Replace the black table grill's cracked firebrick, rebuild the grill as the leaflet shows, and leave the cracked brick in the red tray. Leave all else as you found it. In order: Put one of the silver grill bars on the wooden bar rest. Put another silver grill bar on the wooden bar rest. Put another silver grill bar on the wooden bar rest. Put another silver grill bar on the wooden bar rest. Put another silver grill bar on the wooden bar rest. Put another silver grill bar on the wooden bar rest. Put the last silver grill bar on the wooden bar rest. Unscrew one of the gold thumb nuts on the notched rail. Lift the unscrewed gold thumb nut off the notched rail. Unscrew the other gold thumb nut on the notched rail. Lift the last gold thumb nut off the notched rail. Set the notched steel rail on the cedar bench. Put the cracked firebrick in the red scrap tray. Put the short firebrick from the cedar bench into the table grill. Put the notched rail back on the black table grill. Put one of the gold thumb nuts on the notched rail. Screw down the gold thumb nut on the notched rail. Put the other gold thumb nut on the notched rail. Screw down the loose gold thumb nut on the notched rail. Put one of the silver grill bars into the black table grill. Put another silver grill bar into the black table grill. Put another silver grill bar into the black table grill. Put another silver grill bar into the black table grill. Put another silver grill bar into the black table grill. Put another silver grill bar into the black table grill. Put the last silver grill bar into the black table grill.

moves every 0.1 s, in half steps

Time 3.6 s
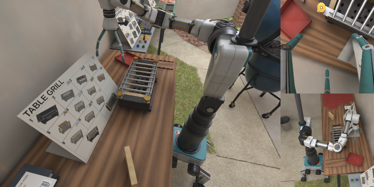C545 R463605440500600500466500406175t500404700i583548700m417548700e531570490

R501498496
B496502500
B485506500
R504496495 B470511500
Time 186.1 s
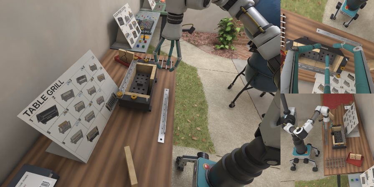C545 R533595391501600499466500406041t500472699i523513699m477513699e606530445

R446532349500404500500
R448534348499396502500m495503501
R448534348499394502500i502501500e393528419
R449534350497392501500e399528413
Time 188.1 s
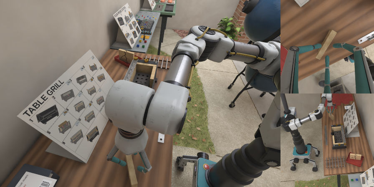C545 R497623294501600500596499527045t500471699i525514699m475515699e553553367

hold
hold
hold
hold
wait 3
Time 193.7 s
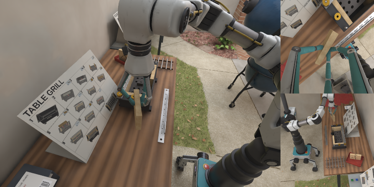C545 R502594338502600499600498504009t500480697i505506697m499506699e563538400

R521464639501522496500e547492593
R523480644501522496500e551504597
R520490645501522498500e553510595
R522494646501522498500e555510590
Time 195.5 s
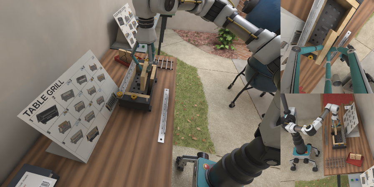C545 R509598391505600498598494480009t500480697i505506697m499506699e586540435

R501504496
R500522494500506500500
R498534493502506501500
R499536491
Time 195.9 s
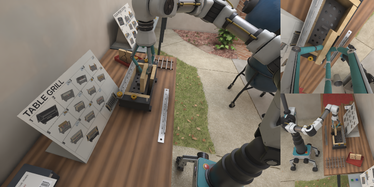C545 R509601391506600498597494478009t500480697i505506697m499506699e585542435

R501528485500502500500
R504518482499502497500
R506512483499500491500
R509508486497500484500
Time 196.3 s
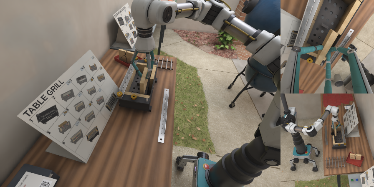C545 R509607389507600498597492477009t500480697i505506697m499506699e584544435

R514512490495500477500
R519518494494500475500e475510481
R518526496495500477500
R516532497497500484500
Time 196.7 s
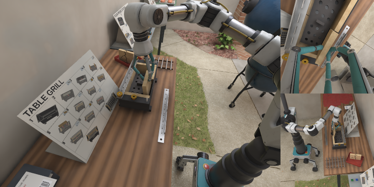C545 R513610387521598495595479477009t500480697i505506697m499506699e580546432

R511536498499500491500
R507536498
R503530497
hold
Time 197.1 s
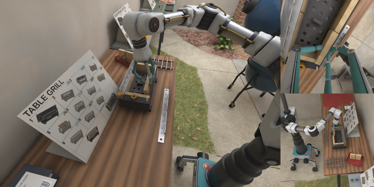C545 R514616388525597494594475477009t500480697i505506697m499506699e579549432

hold
hold
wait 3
R504496495
hold
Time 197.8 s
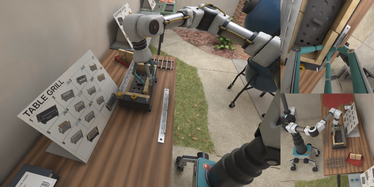C545 R514618388524597494594475477009t500480697i505506697m498506699e579550432

hold
R501496496
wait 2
R501506496
R501516496
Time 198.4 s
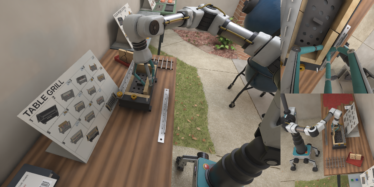C545 R514619387524597494594475477009t500480697i505506697m498506699e579550432

R503520497
R503518497
R503512497
R503508497
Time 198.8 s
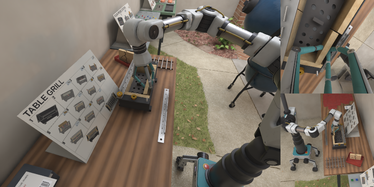C545 R514623387524597494594475477009t500480697i505506697m499506699e579552432

hold
hold
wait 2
R501498496t500492504i509502502m488502501
Rt500490505e499496497
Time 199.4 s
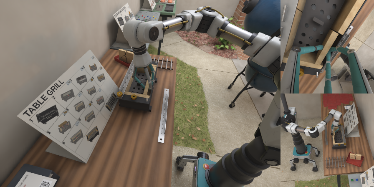C545 R514623387524597494594475477011t500478698i505506697m498506699e579553433

Rt500489505i508502502
R501496498i507502502m487503501
R501498498t500503498i504502501m496501500
Rt500507497i504503501m501500500
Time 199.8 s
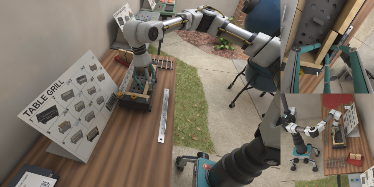C545 R514623387525597494594475477031t500469702i515507700m483508700e579552432

Ri502503501
Ri500504501
Ri498504501
Ri497504501
Ri496505501
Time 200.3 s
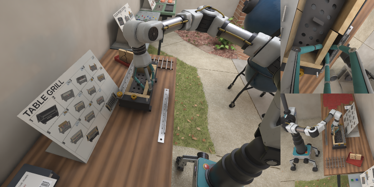C545 R514623387525597494594475477025t500475700i514507700m486508700e579552432

Ri496505500
Ri497505499
Ri499505498
R501494498499498502500i502505498
R497488501499496502500i505505500
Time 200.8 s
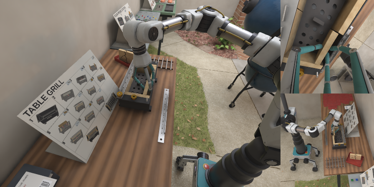C545 R514623387524597494594475478024t500475700i511509697m486508700e579552432

R497482501499494497500i507504502
R497480501496496486500i508502504
R501482498495498479500i506499504m501499500
R506486496494500475500i501496503e470500464
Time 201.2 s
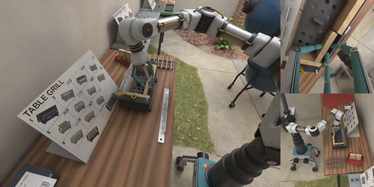C545 R514621388532595493593467481029t500475700i520510702m487508700e576552430

R512490496497500480500i496497500e480488472
R517492495i492499497e493480485
R517494493t500501499i490502495e499486496
R517496493t500503499i489506495e507490505
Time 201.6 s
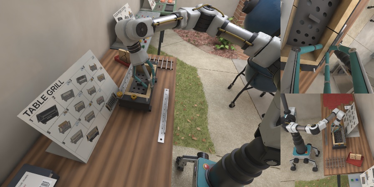C545 R517619387539592492590461481021t500475699i510508698m487507699e575549426

R512494496501500503500i496503498m499501500e504498506
R505488498501500504500t500501500i504500501e506496506
R503474497504500514500i506498503e519482519
R505456498506500525500t500501500i505498502
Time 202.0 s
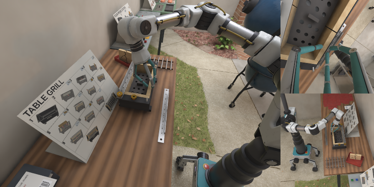C545 R517618387536593492591463481023t500476699i511508698m486508700e576547428

R508454496505500527500
R506466496
R503484497501500509500t500499500
hold
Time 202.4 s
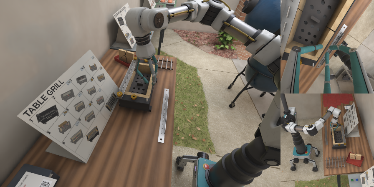C545 R517613387524597495595475481024t500476699i513507699m486508700e582543432

hold
hold
R501480496
R504462495
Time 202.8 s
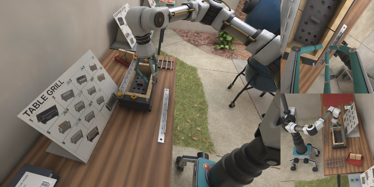C545 R517611387524597495595475480024t500475699i513507699m486508700e582543432

R517450481501500503500
R539460463502500507500e522472510
R568494439505500517500e541478529
R590536421507500528500e554490545
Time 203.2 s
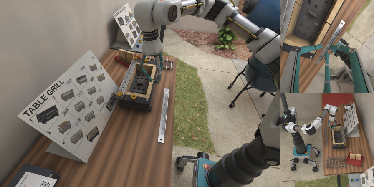C545 R524607381518598497596482480024t500475699i513507699m486508700e586538434

R595582419508500537500e555514554
R585614428507500541500e544534550
R569632442506500538500e526548539
R555632454505500534500
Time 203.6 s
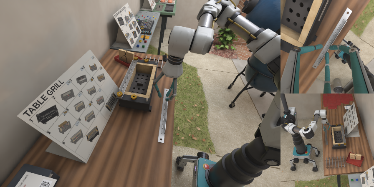C545 R534623371498600502598503479024t500475699i513507699m486508700e593542441

R538610465502498524500
R525584477
R513550488
R505524493499500502500
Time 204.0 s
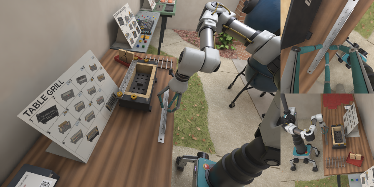C545 R539640367487599502597513480024t500475699i513507699m486508700e592550443

R501506496
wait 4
R501498498
hold
hold
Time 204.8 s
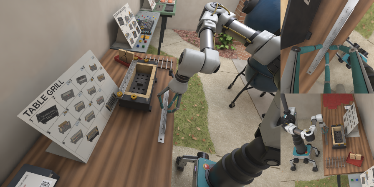C545 R539640367487599502597513480024t500475699i513507699m486508700e592551444

R499498497t500512500i508505500m493504500
hold
Rt500508500
Rm498501500
hold
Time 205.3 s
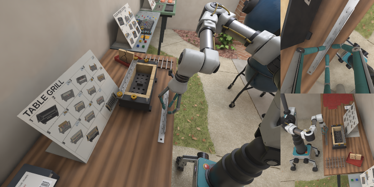C545 R539641367487599502597513480028t500487700i521512699m479512700e592551444

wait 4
R506508502
R506520506
R506530506e507514509
R503530503
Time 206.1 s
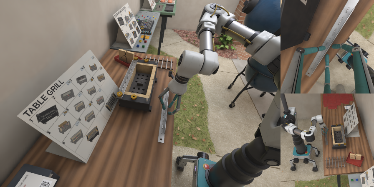C545 R539643368487599502597513480028t500487700i521512699m479512700e592552444

R503520499
R501510496
hold
hold
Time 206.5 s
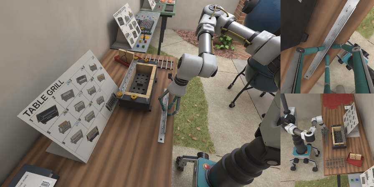C545 R539646368487599502597513480028t500487699i521512699m479512700e592553444

hold
Ri489493500m511493500
Rt500509499i478487493m522487492
Rt500525491i478487492m523487491
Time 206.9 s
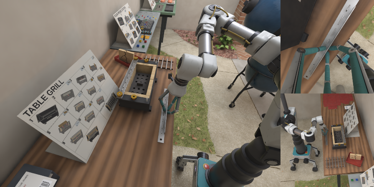C545 R539646368487599502597513480002t500492699i506504696m494504696e592553444

Ri478487489m522487489
Ri479486488m521486488
Ri480486489m519486489
Ri485489493m514489493
Ri488490494m512490494
Ri488491495m512491495
Ri489491495m511491495
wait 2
R503486497
R503470499
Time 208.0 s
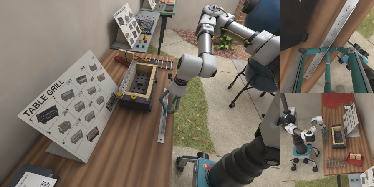C545 R539646368487599502597513480000t500494698i504505696m496505695e592553444

R499438504
R494410511
R489384526
R483372541
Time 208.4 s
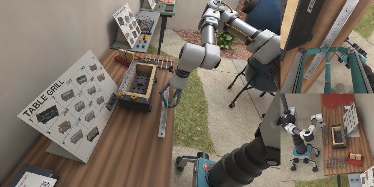C545 R539637369487599502597513480000t500495698i504506696m496506696e595547445

R479366552e554444515
R477368560e553448512
R471380575e555462518
R465400592e552480521
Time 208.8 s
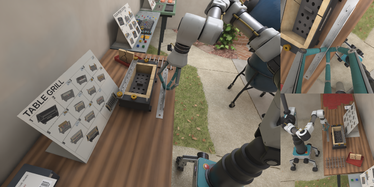C545 R534613381487599502597513480000t500495698i504506696m496506696e604538448

R459438609
R456476612
R465512587
R479532554
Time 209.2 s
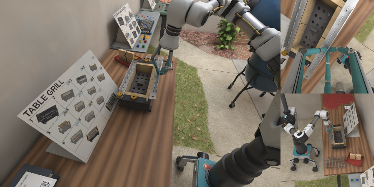C545 R527607399487599502597513480000t500495698i504506696m496506696e610540451

R492530523
hold
R501502498
hold
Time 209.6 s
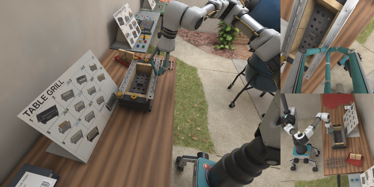C545 R526611402487599502597513480000t500495698i504506696m496506696e610543452

hold
hold
R496494494502502501500
R487492493
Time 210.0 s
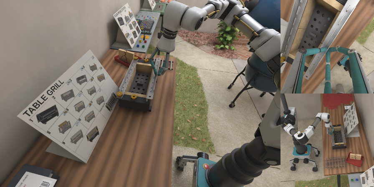C545 R526611402487599502597513480000t500495698i504506696m496506696e610543452

R483494494502502501500
R484498497
R492502499
R498504499
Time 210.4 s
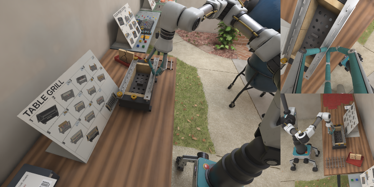C545 R523612402487599503597513479000t500495698i504506696m496506696e608543451

R501502498
R501502496
R501500496e502500501
R501502496e502500501
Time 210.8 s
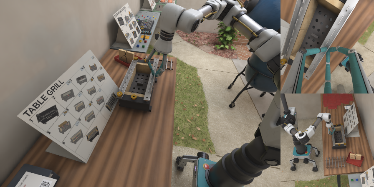C545 R523613402487599503597513479000t500495698i504506696m496506696e608543451

R501502498e502500501
R501504496
hold
R501498496
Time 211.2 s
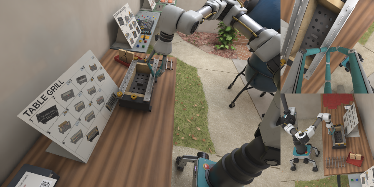C545 R522614402487599503597513479000t500495698i504506696m496506696e608543451

R501496496
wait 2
R501502496
R501510496
R501514496
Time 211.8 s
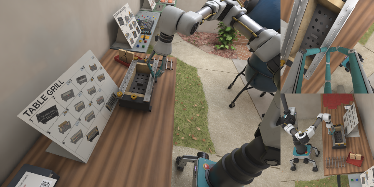C545 R522615402487599503597513479000t500495698i504506696m496506696e608544451

R501512496
hold
hold
hold
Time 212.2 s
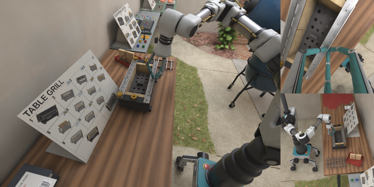C545 R522618402487599503597513479000t500495698i504506696m496506696e607545452

Rt500494500i513504504m487504504
Rt500490500i517506504m483506504
Rt500487500i520507504m479508504
Ri513506501m486506501
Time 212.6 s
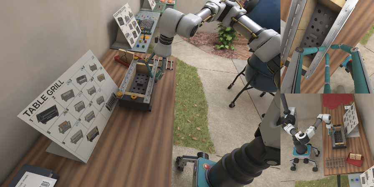C545 R522617402487599503597514479028t500485698i520511700m480512700e607545451

Rt500501501i503502500m497502500
Rt500505501i498499499m503499499
Ri496498500m504498500
Rt500504501i497499500m503499500
